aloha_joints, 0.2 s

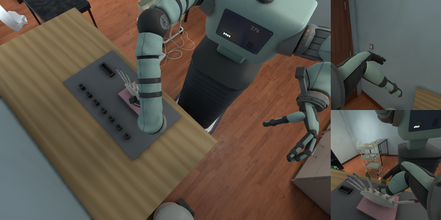R joints 109 24 -125 61 -108 153 5, 456 -201 173, -13 -77 -62, -98 19 -2, 11, tips 13 23 105, 13 56 105, 5 36 62. L joints -46 121 70 141 57 -80 172, 467 228 393, 72 -43 -54, -66 -67 -35, 81, tips 13 10 103, 18 -89 104, 3 -89 105. Torso joints 240. Base. Camera 736 29 829, -36 -16 -92, -55 83 8
[-0.797, 2.118, 1.229, 2.465, 1.000, -1.400, 3.007, 1.00, 0.013, 0.010, 0.103, 0.018, -0.089, 0.104, 0.003, -0.089, 0.105, 1.904, 0.421, -2.190, 1.067, -1.881, 2.674, 0.085, 0.14, 0.013, 0.023, 0.105, 0.013, 0.056, 0.105, 0.005, 0.036, 0.062, 0.240, 0.000, 0.000, 0.000]

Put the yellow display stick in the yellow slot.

[-0.797, 2.117, 1.229, 2.464, 0.999, -1.400, 3.007, 1.00, 0.013, 0.010, 0.103, 0.018, -0.089, 0.104, 0.003, -0.089, 0.105, 1.915, 0.413, -2.200, 1.061, -1.878, 2.686, 0.069, 0.14, 0.013, 0.021, 0.104, 0.013, 0.057, 0.105, 0.005, 0.037, 0.062, 0.240, 0.000, 0.000, 0.000]
